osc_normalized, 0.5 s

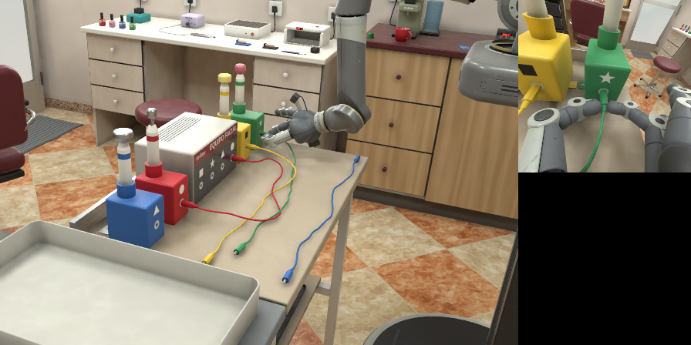R 684 -79 42, 91 -6 -42, -1 -99 12, 7, tips 0 -17 157, 30 109 168, 0 13 159, -30 111 168. Camera 77 1376 651, 36 -83 -42, -91 -42 5

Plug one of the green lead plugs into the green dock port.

[-0.065, 0.019, 0.043, -0.001, 0.060, 0.000, 0.87, 0.000, -0.088, 0.038, 0.000, 0.007, -0.003, 0.000, 0.119, 0.057, 0.000, 0.013, -0.010]
